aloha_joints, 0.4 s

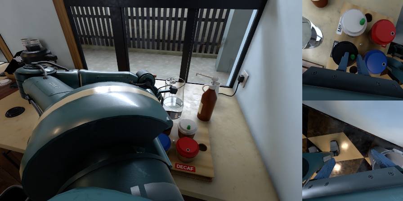R joints 3 37 -87 50 -161 14 -113, 91 -360 488, 0 -1 -100, 2 -100 1, 110. L joints 95 124 -107 125 -90 63 -30, 254 472 984, 31 -16 -94, -48 -88 0, 25. Torso joints 475. Base. Head 70 36. Camera 59 82 1418, 28 76 -59, 94 -34 0
[1.660, 2.163, -1.874, 2.175, -1.569, 1.096, -0.528, 0.23, 0.048, 0.654, -1.512, 0.872, -2.802, 0.249, -1.968, 1.00, 0.475, 0.000, 0.000, 0.000, 1.221, 0.637]

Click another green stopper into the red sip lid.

[1.681, 2.182, -1.773, 2.176, -1.515, 1.201, -0.522, 0.23, 0.049, 0.651, -1.514, 0.866, -2.800, 0.246, -1.969, 1.00, 0.476, 0.000, 0.000, 0.000, 1.221, 0.637]
